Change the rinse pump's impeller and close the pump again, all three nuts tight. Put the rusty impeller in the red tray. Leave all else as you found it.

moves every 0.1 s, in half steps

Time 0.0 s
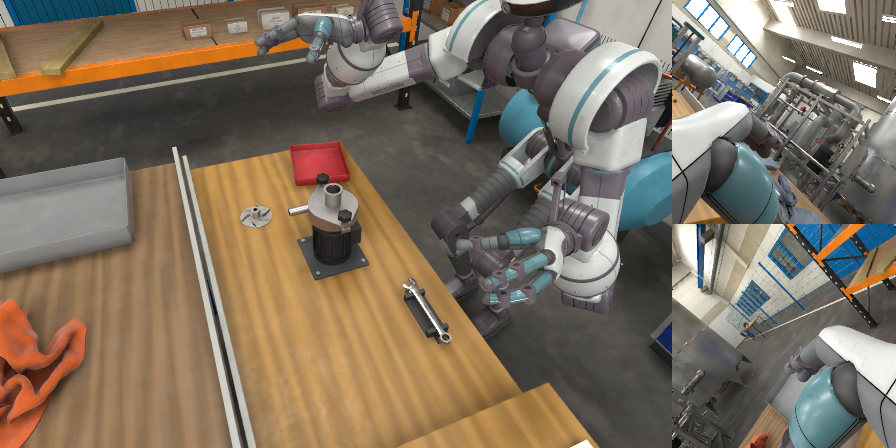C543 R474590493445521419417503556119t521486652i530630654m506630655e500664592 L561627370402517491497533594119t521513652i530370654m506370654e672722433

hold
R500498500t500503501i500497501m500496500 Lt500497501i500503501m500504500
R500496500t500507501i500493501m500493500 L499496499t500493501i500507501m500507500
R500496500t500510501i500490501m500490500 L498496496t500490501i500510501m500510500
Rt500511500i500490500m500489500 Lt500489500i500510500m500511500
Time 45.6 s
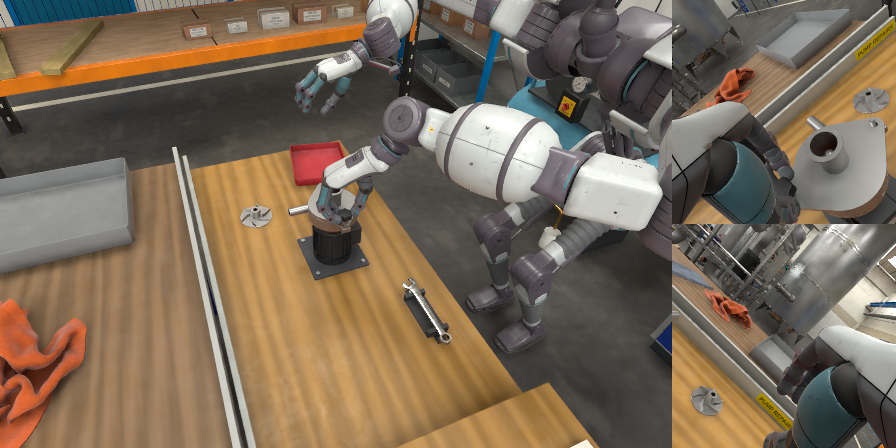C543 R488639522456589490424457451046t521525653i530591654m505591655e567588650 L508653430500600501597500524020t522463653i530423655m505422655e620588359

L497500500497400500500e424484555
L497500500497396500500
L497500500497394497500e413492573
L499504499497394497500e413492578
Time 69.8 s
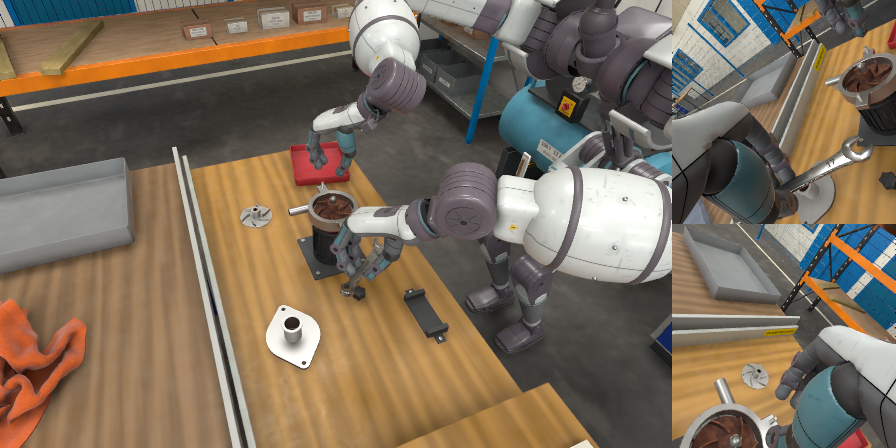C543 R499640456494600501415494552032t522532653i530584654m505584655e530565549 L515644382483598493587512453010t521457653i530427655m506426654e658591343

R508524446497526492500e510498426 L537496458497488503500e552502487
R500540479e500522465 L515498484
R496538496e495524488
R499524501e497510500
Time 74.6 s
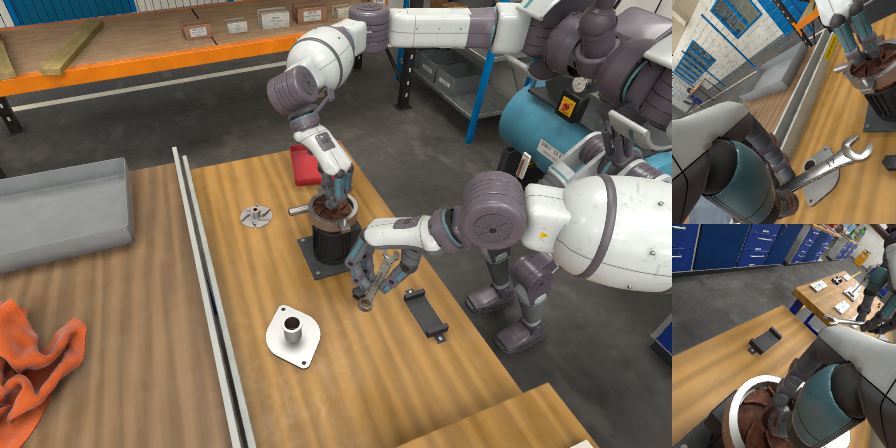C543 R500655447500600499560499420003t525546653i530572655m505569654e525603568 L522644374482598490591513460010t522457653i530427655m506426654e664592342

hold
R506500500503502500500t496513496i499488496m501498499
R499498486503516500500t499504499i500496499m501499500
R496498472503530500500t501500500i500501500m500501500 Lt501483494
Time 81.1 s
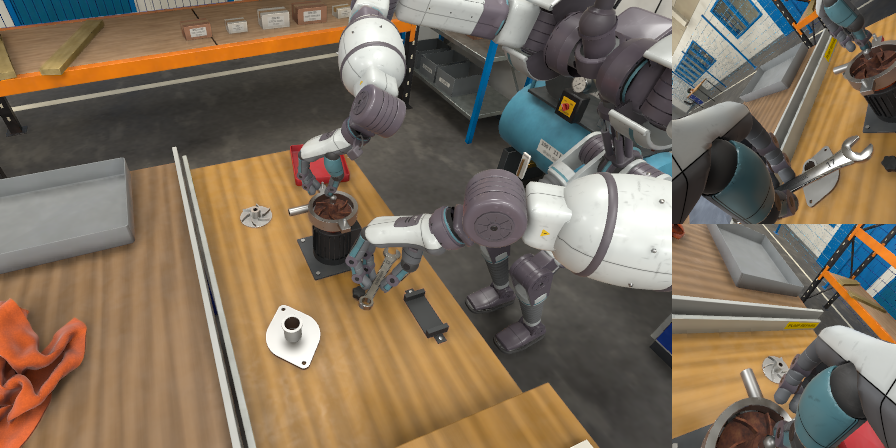C543 R493654451500600500413500550016t517542652i530578654m506578654e527577549 L522644375482598490591513460010t521457653i530427655m506426654e664592342

R509502475500524500500t508497501
R517502481500514500500t505495502
R521502486t502492502
R524504494t500490503
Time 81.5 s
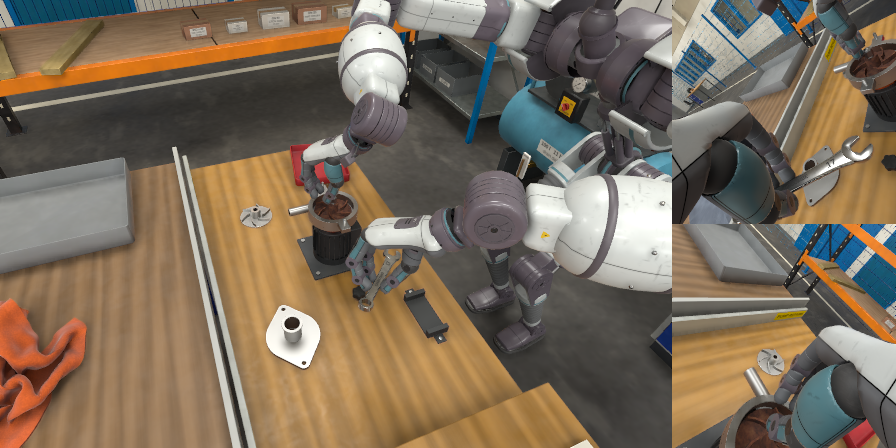C543 R495654447500600499420500560016t527542652i530578654m506578654e527578542 L522644374482598490591513460010t521457653i530427655m506426654e665592342

R524502503t497492502e501492501
R519500512t496495501
R514500518t495497500
R504502522t495500500
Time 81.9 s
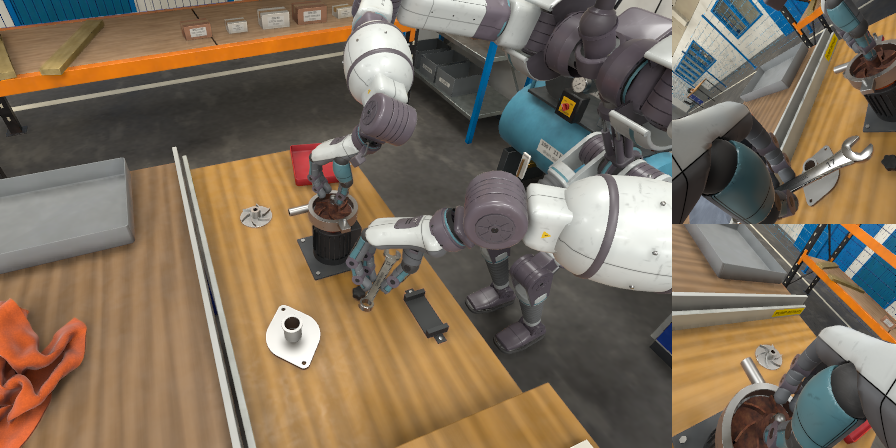C543 R499654449500600500420500560025t524533654i530578654m506578654e527577544 L522644374482598490591513460010t521457653i530427655m506426654e665592342

R496500523t496502499
R487500518t497504499
R481500512t499506499
R479500505t501506499
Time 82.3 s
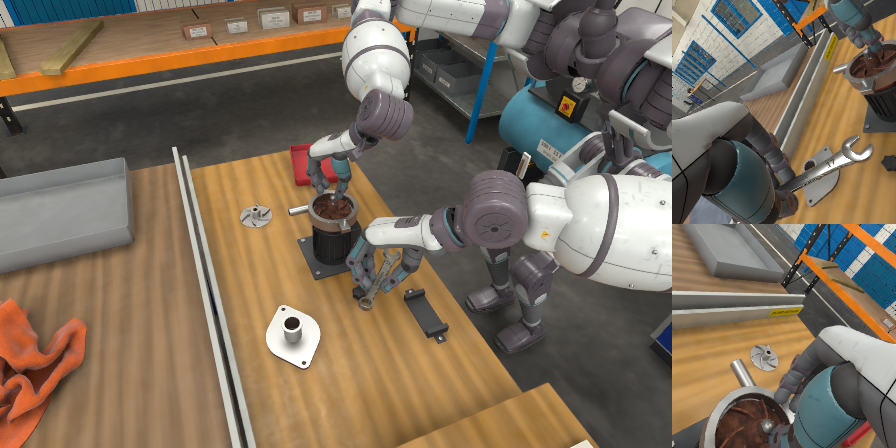C543 R497654452500600500419500559025t517532654i530578654m506578654e527577547 L522644374482598490591513460010t521457653i530427655m506426654e665592342

R477500498t504507499
R478500488t506507499 Li499513495
R486500479t507505500
R494502473t507500500
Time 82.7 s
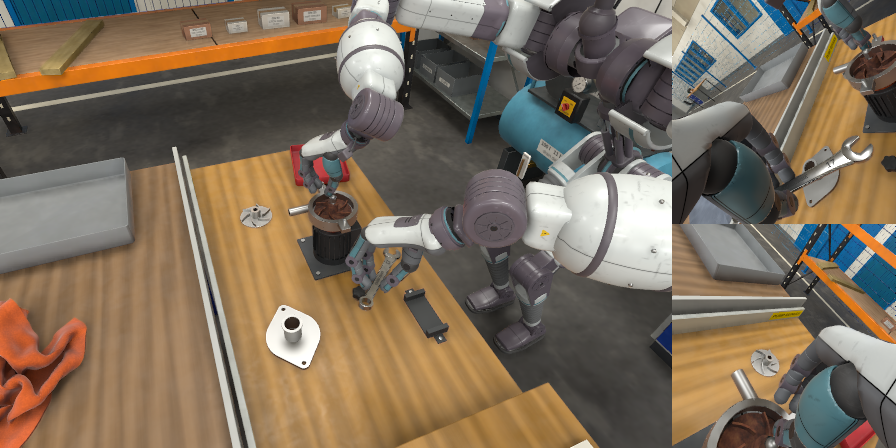C543 R493654452500600500420500559015t518543652i530578654m506578654e527578546 L522644374482598490591513460010t521457653i529427654m506426654e664592342

R501500474t506497501e503498476
R505500483t504495501e503494484
Rt501493502
Rt500493502
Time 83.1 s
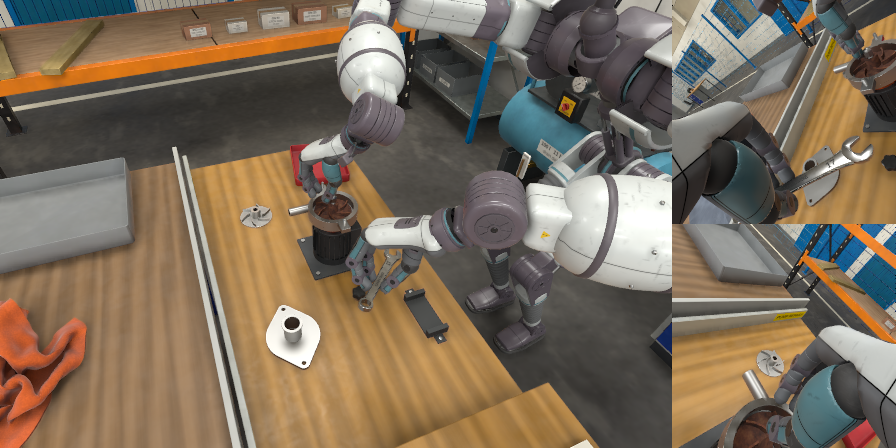C543 R493654448500600500420500559016t525542652i530578654m506578654e527577543 L522644374482598490591513460010t521457653i529427654m506426654e665591342

Rt498494501
R503500497t497495501
R511500485t496496501
R521502476t495496500
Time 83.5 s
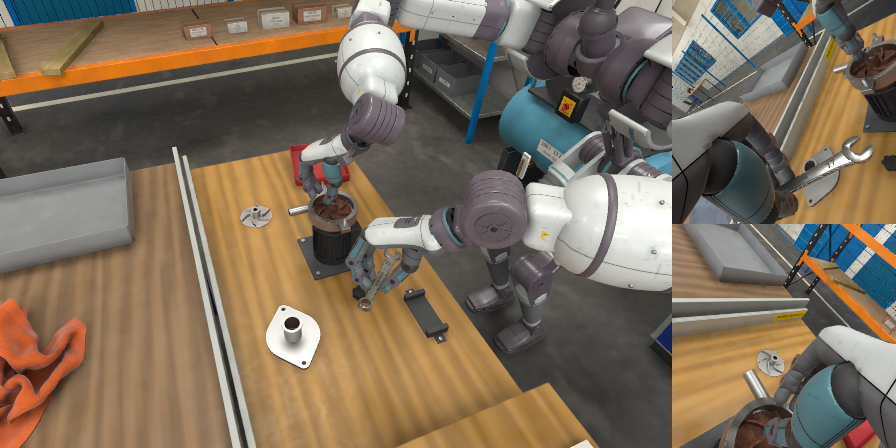C543 R494654447500600500420500560020t525537654i530578654m506578654e528577542 L522644374482598490591513460010t521457653i529427654m506426654e665591342

R533504484t495497500
R535504500t497503500m500498500
R523502507500498500500t500507500i500496500m500495500
R509500505
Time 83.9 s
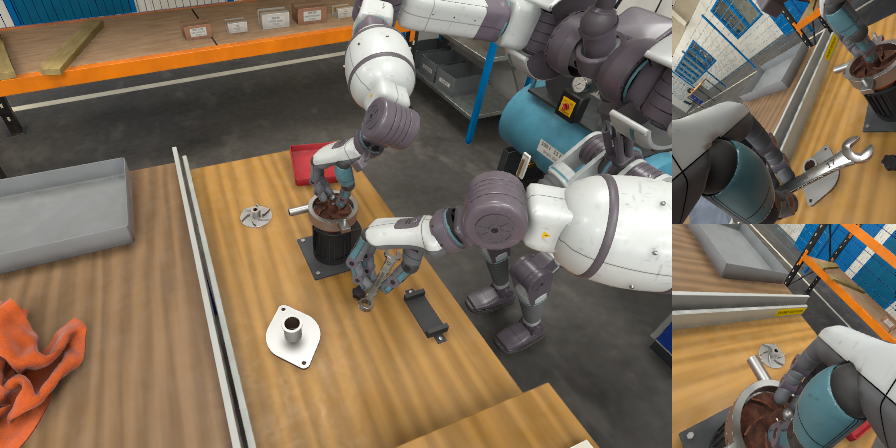C543 R500655445500600500420500559021t520536654i530578654m506577654e528578541 L522644374482598490591513460010t521457653i529427654m506426654e665591342

R501500501500498500500t501507499i500496500m500495500
Rt500506499i500496500m500495500
Rt500505500i500496500m500495500
R500500500500492500500t500499500i500501500m500495500
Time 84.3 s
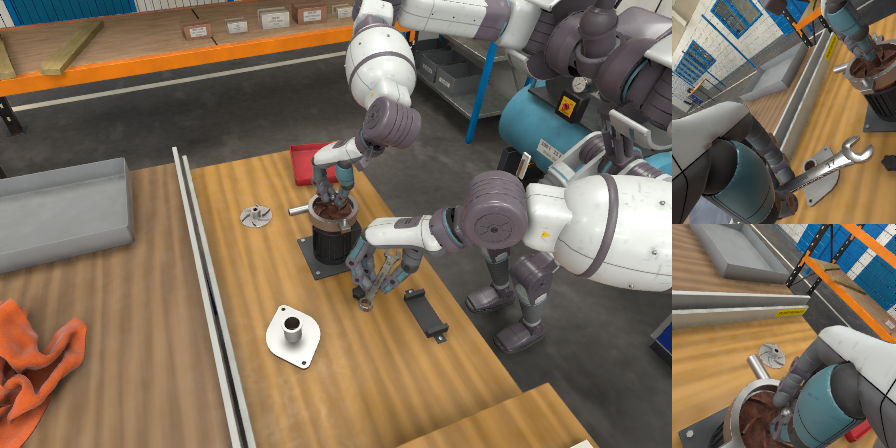C543 R500655446500600500419500558008t521543654i530573655m506571655e528578541 L522644374482598490591513460010t521457653i529427654m506426654e665591342

R500500500501458499500t501505498i500497499m500498499e499482534
R501500501501420499500t502512496i500494498m500497498
R503498503499398499500t502516495i500491497m500497497e495486601
R502498504499394499500t501515495m501496497
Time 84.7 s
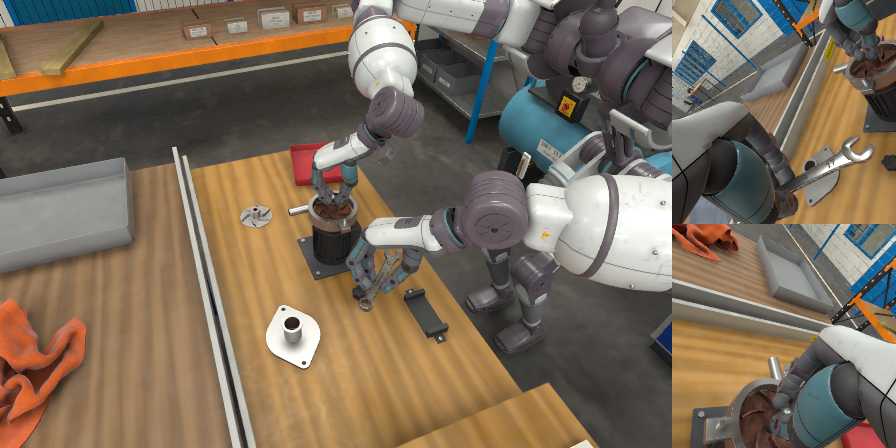C543 R501655446500600501401500514004t523546653i530570654m505570654e527575554 L522644374482598490591513460010t521457653i529427654m506426654e665591342

R500498503499394499500i499493497e500506616
R500498503497396497500t499514495m501495498
R499496504497404497500e507506587
R497496503497416497500e509496565
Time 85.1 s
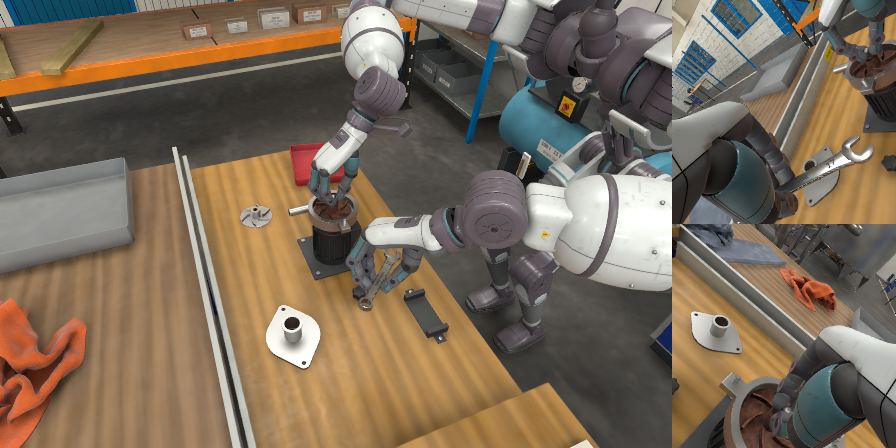C543 R501654446500600501418501443003t523546652i530570653m506570654e527576574 L522644374482598490591513460010t521457653i529427654m506426654e665592342

R497496503497424497500
R496496502497430497500e503514535
R496498502497434497500
R496496502499440499500
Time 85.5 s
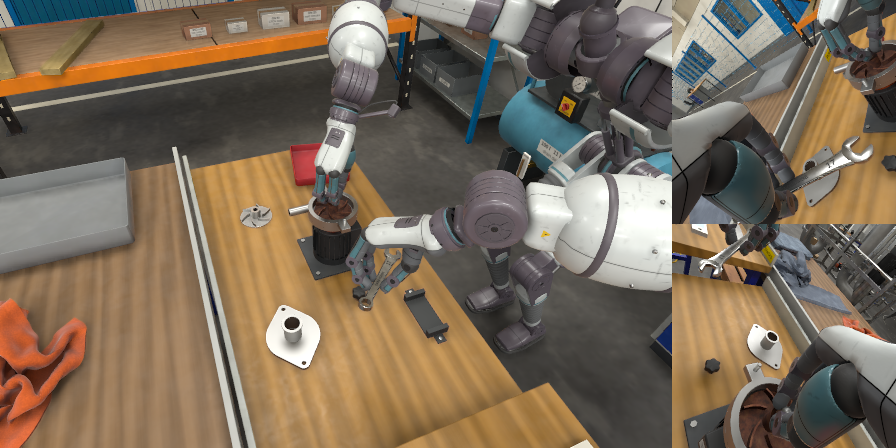C543 R501654447500600501457500410003t523546652i530570653m506569654e528578581 L522643374482598490591513460010t521457653i529427654m506426654e665591342

R497494500499462499500
R496492499499484499500
R497488500
R497484500t497514496i500492498
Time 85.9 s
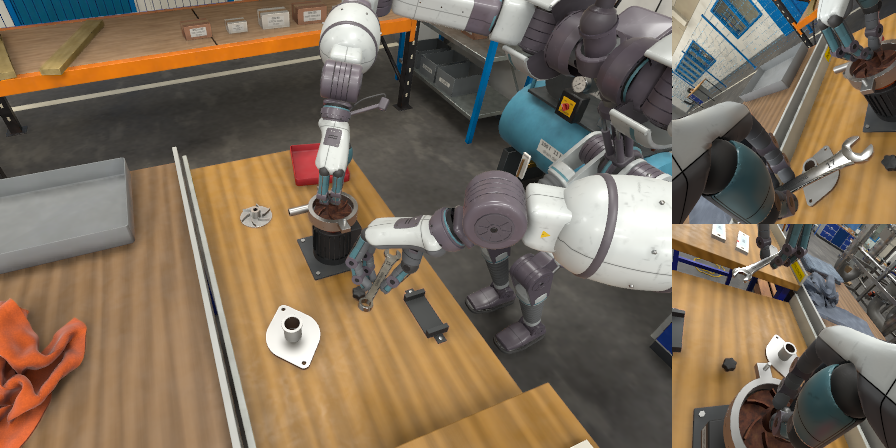C543 R501654447500600500473500404003t523546652i530571653m506569654e528581582 L522644374482598490591513460010t521457653i529427654m506426654e665591342

hold
hold
Rt498515495i499490497m500493498
R497490497
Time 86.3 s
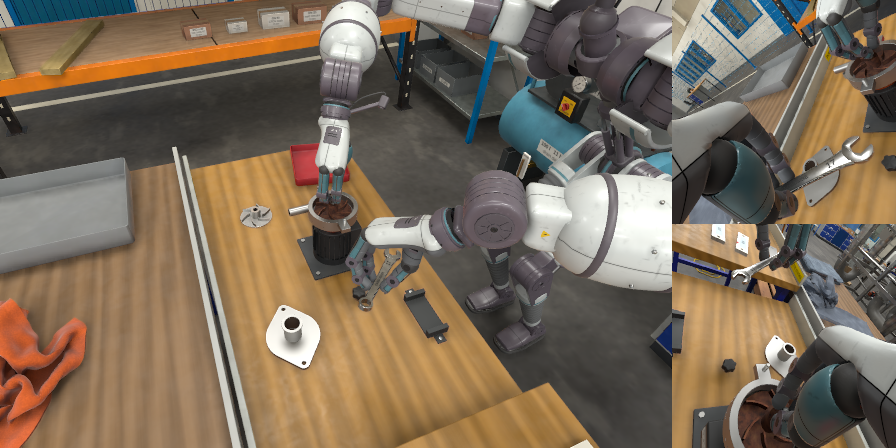C543 R501652447500600500473500404001t521548653i530569654m506568654e528581582 L522644374482598490591513460010t521457653i529427654m506426654e665591342

Rt499511496i499493497m500496498
R499502499501504499500t500502499i500501500m500501500
R497504500501508499500t501497501i501504501m500503500e501488496
Rt501496501i501504501m500504501
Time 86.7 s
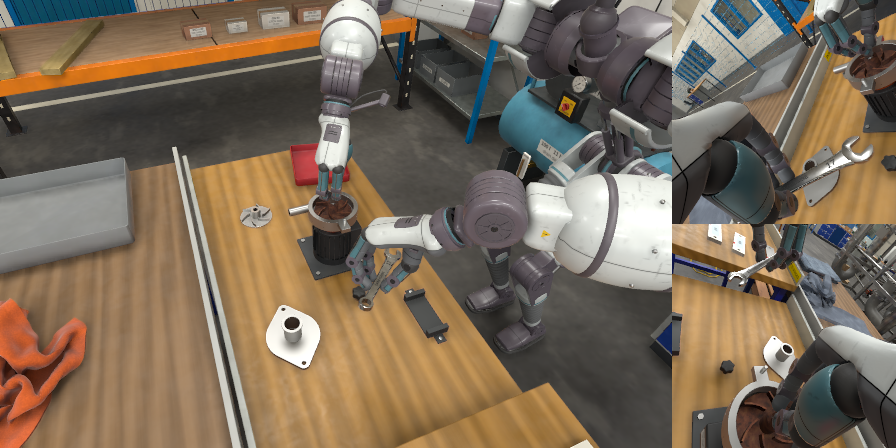C543 R501652447500600500471500404000t521549652i530567653m506567654e528580582 L522644374482598490591513460010t521457653i529427654m506426654e665591342

R499504499500506500500i500504501
R499506499500524500500t500497500i500503500m500503500e500498497
R500504497500546500500t500496500i500504500m500503500e497512500
R503502497499562501500t500492500i500508500m500507500e494540495 Le500498500
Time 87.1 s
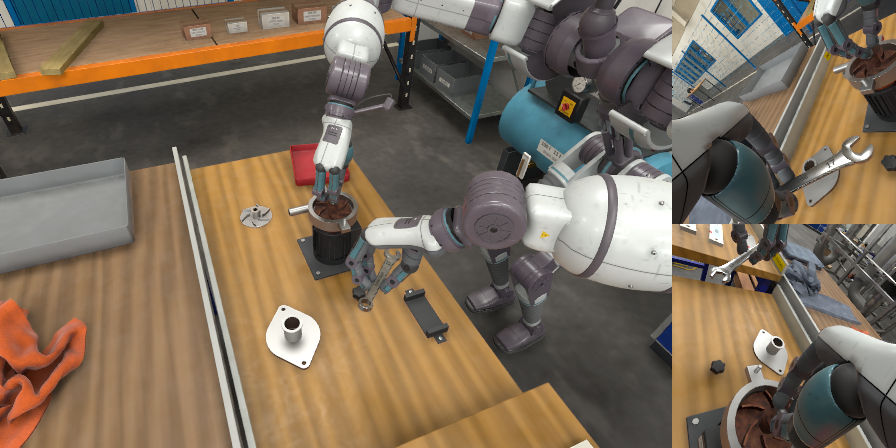C543 R501652447501600500455500411007t521544653i530572654m506571654e528580582 L522644374482598490591513460010t521457653i529427654m506426654e665592342

R501502496500574503500t500491500i500509500m500507500e489556482
R500504497500584503500t500495500i500505500
R500504494500590503500i500500501
R500500494500592503500e492488423
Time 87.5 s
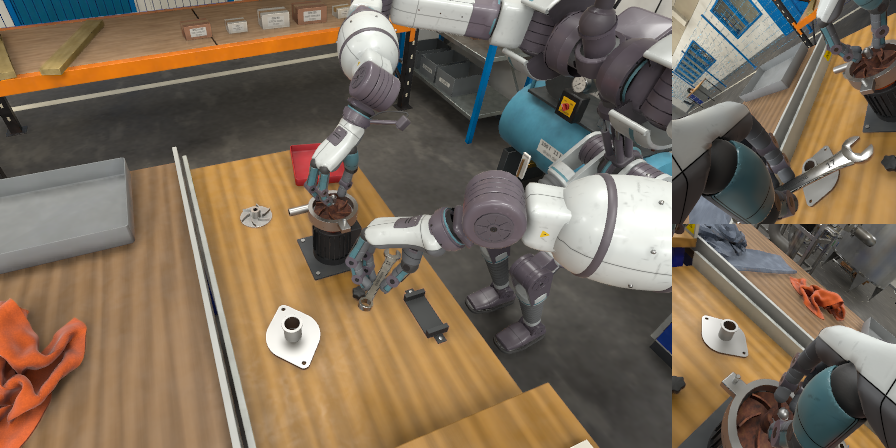C543 R501653446501600499413500450021t521537653i530580654m505578654e526587575 L522644374482598490591513460010t521457653i529427654m506426654e665592342

R501502496501592501500
R500502497503590503500e496486402
R499506499503590503500e500482398
R497504497503590503500e503490398 Le501500501
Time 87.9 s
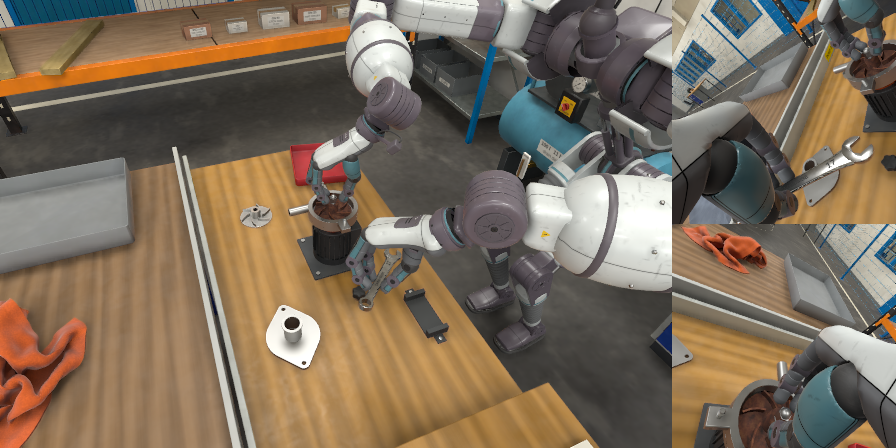C543 R501654446501600499401501513020t521537653i530578655m505578654e525585557 L522644374482598490591513460010t521457653i529427654m506426654e665592342

R497502497503590500500e510478396
R499500499503584500500t500501501i500497500m500499501e517446400
R500502500504554501500t500504501i500494500m500496501e519444431
R500498500t500505500m500495500e512460468
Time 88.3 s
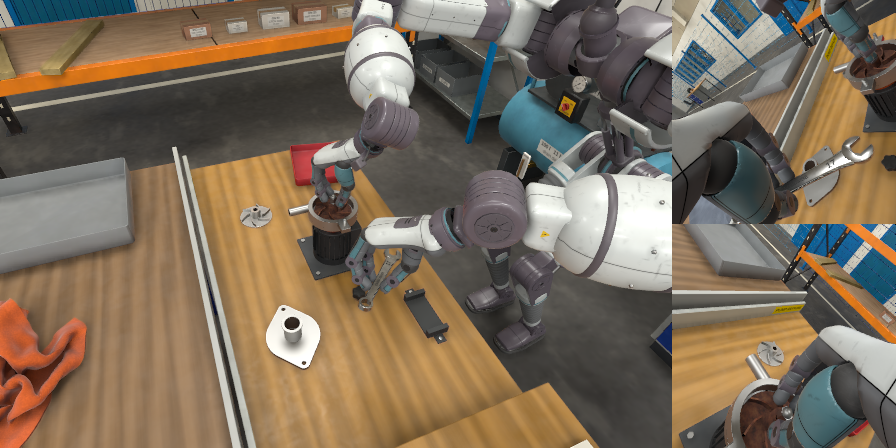C543 R500654445500600499423501563018t521538654i530575655m505577655e528577540 L522644374482598490591513460010t521457653i529427654m506426654e665591342

Rt500506500i500494500m500494500e505484488
Rt500506500i500494500m500499500
Rt500505500i500494500
R500500500500492500500t500501499i500498499m500498499e502488504
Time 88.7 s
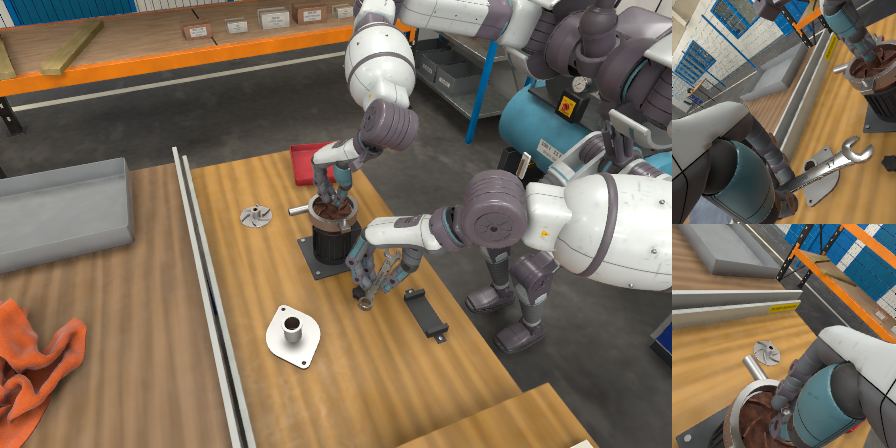C543 R500654446500600500423500564007t522544654i530569656m505574655e529575538 L522644374482598490591513460010t521457653i529427654m506426654e665591342

R500500500500456500500t500507498i499495498m500496499e502468534
R501500501500418500500t501513495i499492496m501494498e494480578
R504498504499400499500t502517495i499490496m501494498
R503498505500394497500
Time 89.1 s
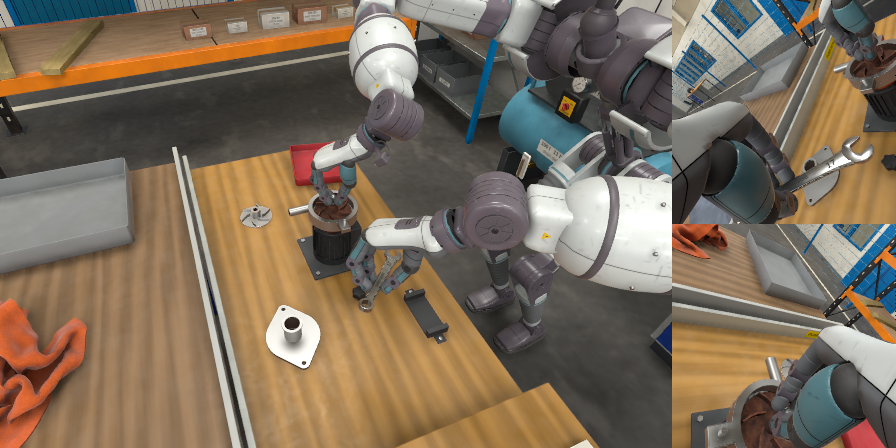C543 R500655445500600501405500530003t523546653i530567654m506572655e528572551 L522644374482598490591513460010t521457653i529427654m506426654e665592342

R503498505499394499500t499515495m500494498e497506613
R500496506499396499500
R499496507499402499500e504516600
R496498507497410497500
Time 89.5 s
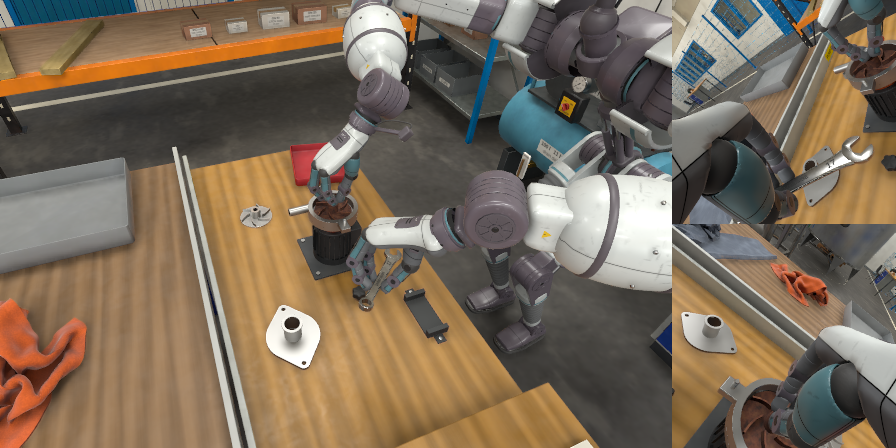C543 R502654446500600502414501449000t524548653i530565653m505571655e528574571 L522644374482598490591513460010t521457653i529427654m506426654e665591342

R495498506497418497500e506514562
R495496506497428497500
R493496505499436499500t496513495m501494497
R492496503499444499500
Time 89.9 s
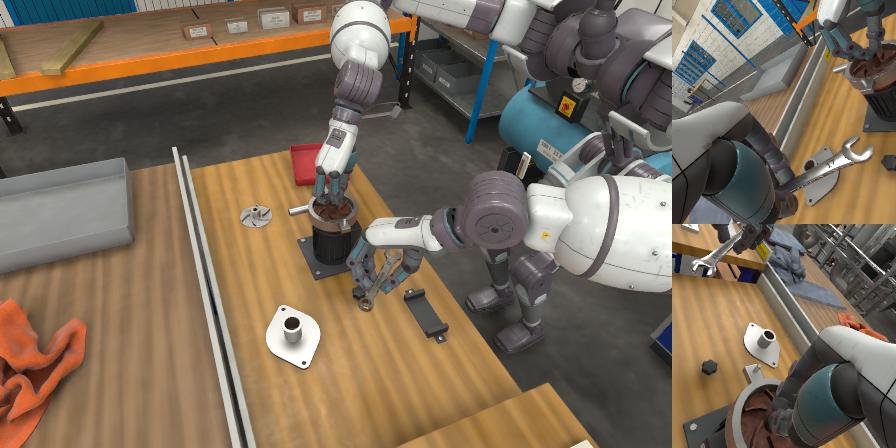C543 R502654446500600501452501412000t524547653i530565653m505571655e528577580 L522644374482598490591513460010t521457653i529427654m506426654e665592342

R492494503499466499500
R492490503499488499500
R493488502499498499500
R492484500
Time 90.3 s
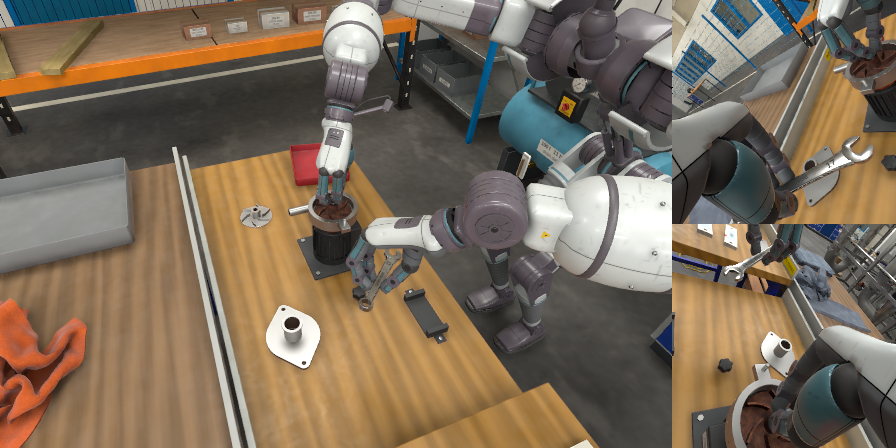C543 R502654447500600500467500406000t524547653i530565653m506571655e528580582 L522644374482598490591513460010t521457653i529427654m506426654e665592342

Rt495513495i500494498
hold
hold
hold
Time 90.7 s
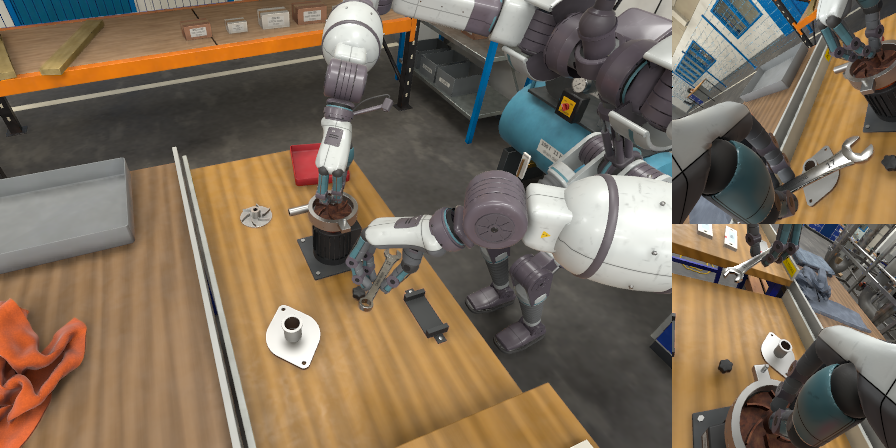C543 R502653447501600500467500406000t524547653i530564653m506571655e528580582 L522644374482598490591513460010t521457653i529427654m506426654e665592342

R493490502499504501500t496509497i499497499m500495498e503484500
R493496502500508500500t499502500i500501501m500499500e501488499
Rt501498501i500503501m500502501e500496497
R493502499501508501500t501497500m500502500
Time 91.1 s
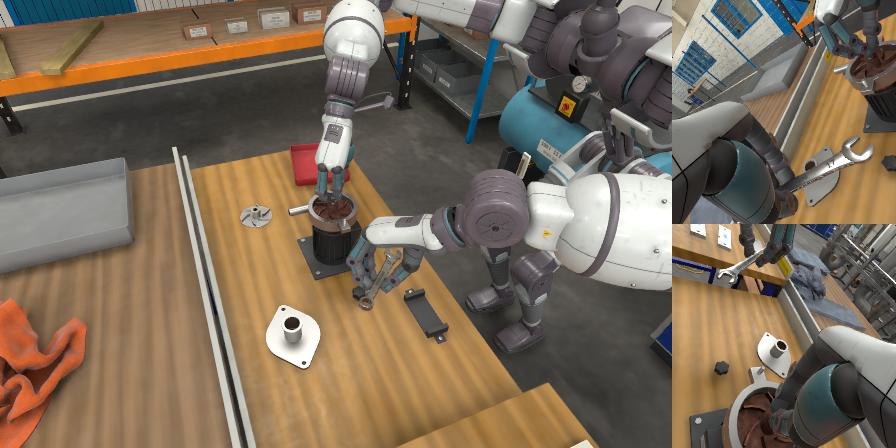C543 R501651447501600500464500407000t523548653i530563653m506570654e528578582 L522643374482598490591513460010t521457653i529427654m506426654e665591342

R496506502501528501500t501498500i500503500m500503500e496520499
R497504500499550501500t500498500i500503500m500503500e493546499 Le500502500
R496506499499564501500t500496500i500505500m500504500e491552489
R497504497499574501500t499492500i500513501m500507500
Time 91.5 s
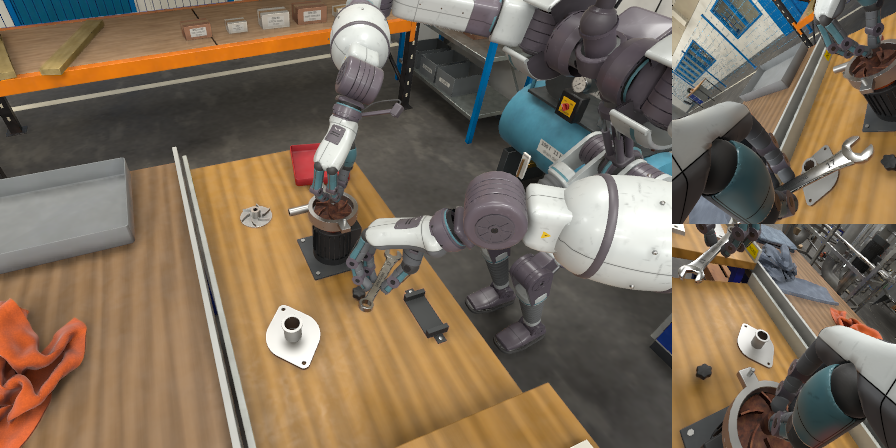C543 R501652447501600500443500418003t524545653i530565653m506573654e527585581 L522644374482598490591513460010t521457653i529427654m506426654e665591342

R497504497500582503500t498492500i500516501m500505500
R500504497500590503500t498495500i499515501e492488428
R500502494500598503500i500505501
R500502494501604501500i500498501e494490393
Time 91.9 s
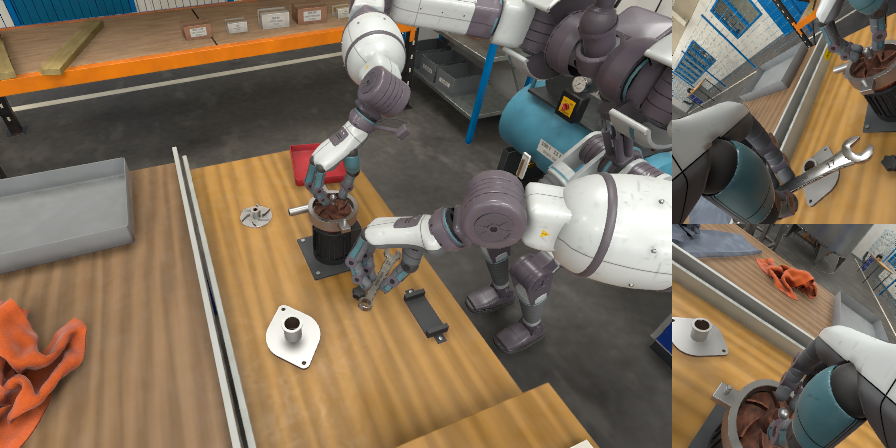C543 R501653446501600499403501474023t522538653i530583654m506579654e526584569 L522644374482598490591513460010t521457653i529427654m506426654e664591342

R498504496503606503500
R496502496503606503500e502502384
R497504497503606503500e514470380 Le501504499
R499502499503586503500t500502501i500496500m500497500e520440397 Le500500500
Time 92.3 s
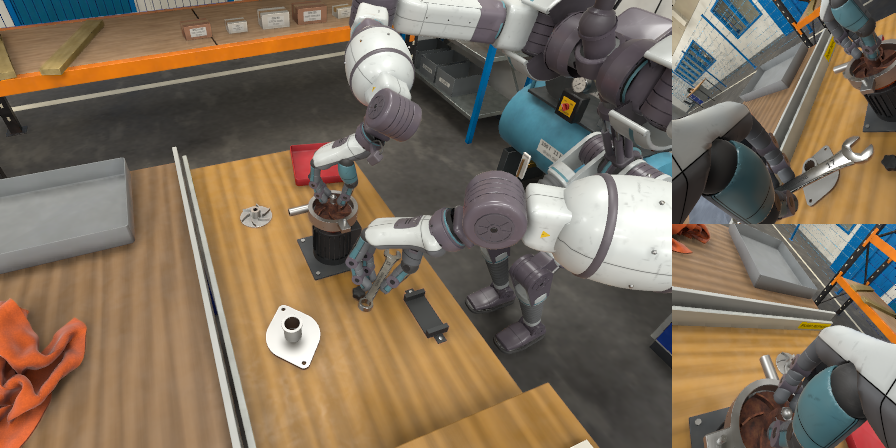C543 R500655446501600498412502548021t522537653i530578655m506579654e526583546 L522644374482598490591513460010t521457653i529427654m506426654e665592342

R500496497503544503500t500503501i500494500m500495500e518444438
R500496500t500504500i500494500m500495500
Rt500506500i500494500m500495500
Rt500506500i500494500m500500499
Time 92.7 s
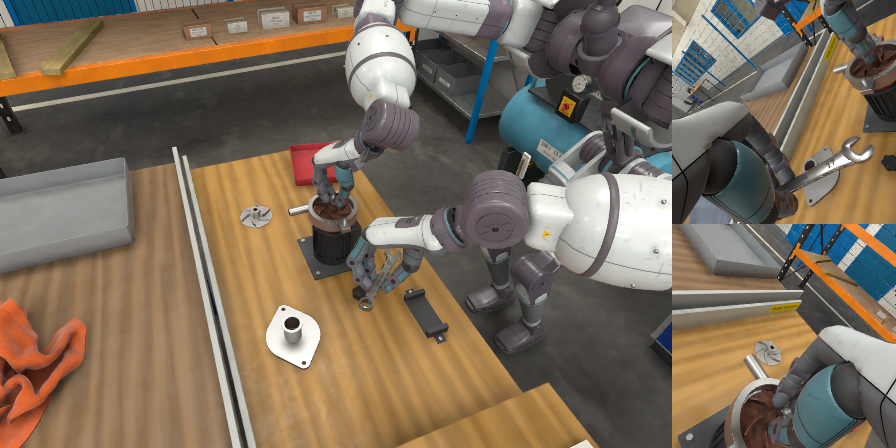C543 R500655446500600499423500564011t522541653i530572655m506574655e528576539 L522644374482598490591513460010t521457653i529427654m506426654e665591342

Ri500493500m500502500
R501498499501480501500t500502499i500497499m500499500e503476511
R501498501501442499500t500506498i499496498m500496500e501464547
R503498503501410499500t500509497i499495497m500495499
